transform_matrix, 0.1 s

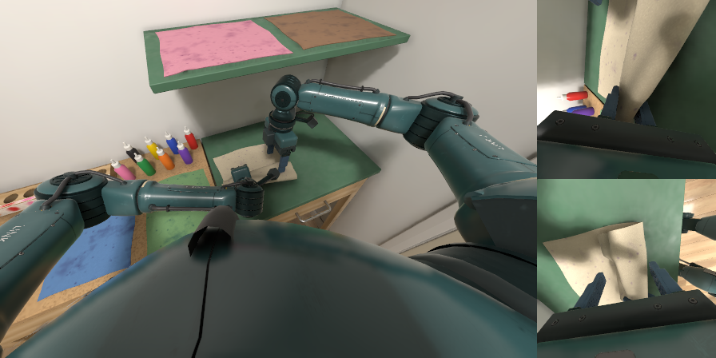R 467 -124 887, -4 10 -99, -98 -17 3, 77. L 457 -10 833, 77 4 -64, -63 -11 -77, 25. Base. Head -13 54. Camera 100 -16 1309, 57 -13 -81, -22 -97 0
right matrix: 0.171 -0.984 -0.043 0.467 -0.980 -0.174 0.097 -0.124 -0.103 0.026 -0.994 0.887; gripper: 0.077
left matrix: 0.098 -0.633 0.768 0.457 -0.993 -0.109 0.038 -0.010 0.060 -0.767 -0.639 0.833; gripper: 0.025
base: 0.000 0.000 0.000
head: -0.226 0.945

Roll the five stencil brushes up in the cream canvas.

right matrix: 0.187 -0.976 0.107 0.459 -0.977 -0.174 0.124 -0.125 -0.102 -0.128 -0.987 0.886
left matrix: 0.096 -0.633 0.768 0.457 -0.993 -0.109 0.035 -0.010 0.062 -0.766 -0.640 0.833; gripper: 0.023
